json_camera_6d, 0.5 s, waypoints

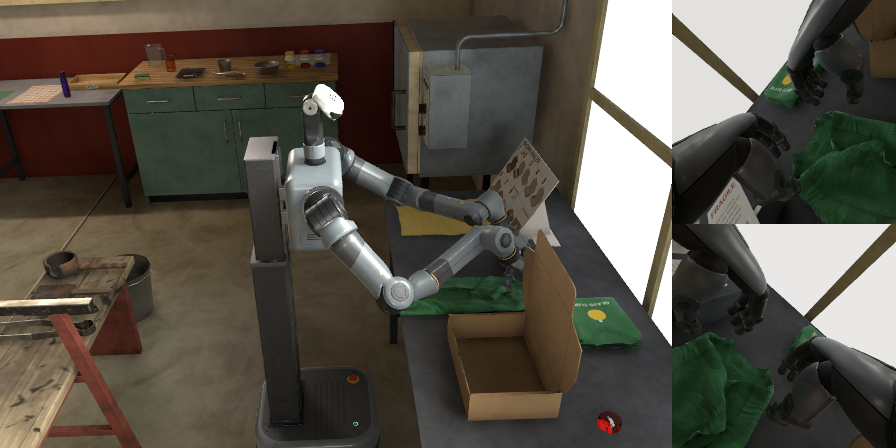R 567 198 1924, -1 87 49, 99 -4 10, 43, tips 17 17 124, 26 76 125, 6 76 124, -15 77 121. L 576 134 2038, 0 86 50, -90 -22 38, 42, tips 17 -17 124, 26 -76 124, 6 -76 124, -15 -77 121. Base. Camera 1210, -4 -87 -48
{"right": {"position": [0.567, 0.198, 1.924], "rotation": [-0.105, -0.491, 0.865, 0.994, -0.041, 0.098], "gripper": 0.043, "thumb": [0.017, 0.017, 0.124], "index": [0.026, 0.076, 0.125], "middle": [0.006, 0.076, 0.124], "ring": [-0.015, 0.077, 0.121]}, "left": {"position": [0.576, 0.134, 2.038], "rotation": [-0.438, 0.451, -0.777, -0.899, -0.222, 0.378], "gripper": 0.042, "thumb": [0.017, -0.017, 0.124], "index": [0.026, -0.076, 0.124], "middle": [0.006, -0.076, 0.124], "ring": [-0.015, -0.077, 0.121]}, "base": [0.000, 0.000, 0.000]}

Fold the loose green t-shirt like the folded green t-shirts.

{"right": {"position": [0.592, 0.224, 1.939], "rotation": [-0.075, -0.490, 0.868, 0.997, -0.027, 0.071], "gripper": 0.043, "thumb": [0.017, 0.017, 0.124], "index": [0.026, 0.076, 0.125], "middle": [0.006, 0.075, 0.124], "ring": [-0.016, 0.077, 0.121]}, "left": {"position": [0.595, 0.161, 2.048], "rotation": [-0.433, 0.456, -0.778, -0.902, -0.221, 0.372], "gripper": 0.042, "thumb": [0.017, -0.018, 0.123], "index": [0.027, -0.076, 0.124], "middle": [0.006, -0.076, 0.124], "ring": [-0.016, -0.076, 0.121]}, "base": [0.000, 0.000, 0.000]}
